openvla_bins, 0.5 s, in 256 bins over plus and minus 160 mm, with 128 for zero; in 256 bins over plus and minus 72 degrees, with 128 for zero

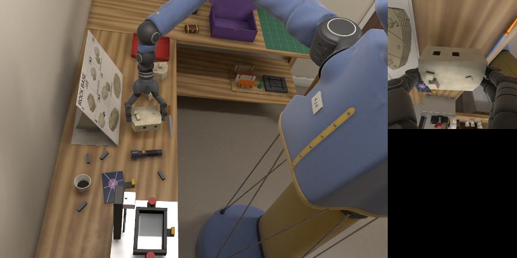R -205 -54 1495, -6 87 48, 95 -9 29, 121, tips 0 -73 177, 15 70 178, -15 71 178. Base. Camera 1290, 18 -58 -79

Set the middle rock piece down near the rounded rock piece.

110 120 187 129 127 127 179 128 128 128 128 128 128 128 128 128 128 128 128
